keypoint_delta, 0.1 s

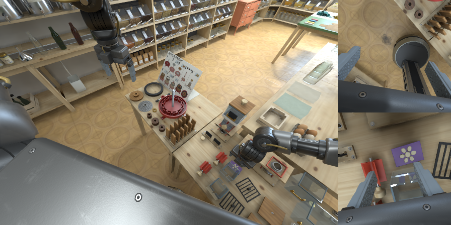R 383 721 213, 14 98 12, 64 0 -77, 63. L -204 323 442, 0 100 0, 95 0 -33, 110. Base. Camera 831, 0 80 60, 100 0 0

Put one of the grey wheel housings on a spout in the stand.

R489482477472504476473504477 L500500500 B500500500
